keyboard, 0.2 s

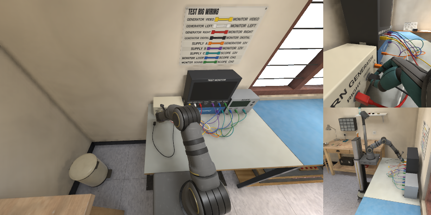R 99 665 600, -1 71 71, 100 0 1, 4, tips 11 31 103, 12 56 105, 5 38 53. Base. Head -3 45. Camera 718, 0 71 71, 100 0 0

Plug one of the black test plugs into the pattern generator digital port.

> x4
